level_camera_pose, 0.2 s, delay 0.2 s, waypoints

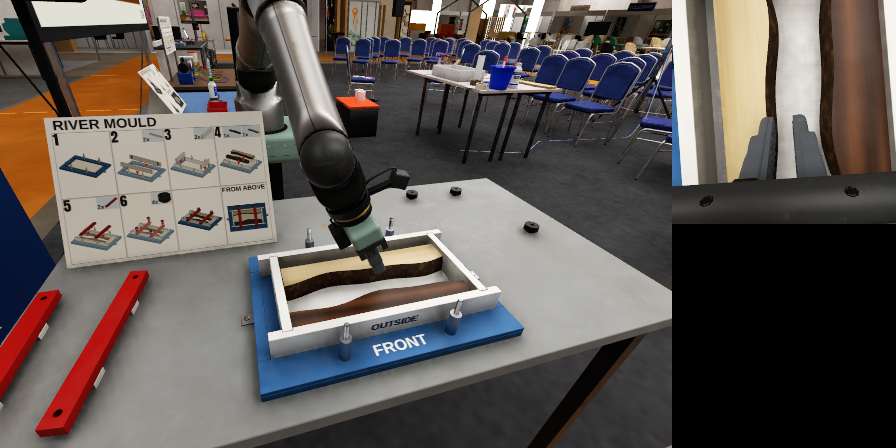R 82 361 446, 40 91 12, 28 1 -96, 14. Base. Camera 437, 1 53 85, 100 -3 0
R520590361540591512528501404014 B500500500

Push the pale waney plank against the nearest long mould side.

R521590359540591511527500404014
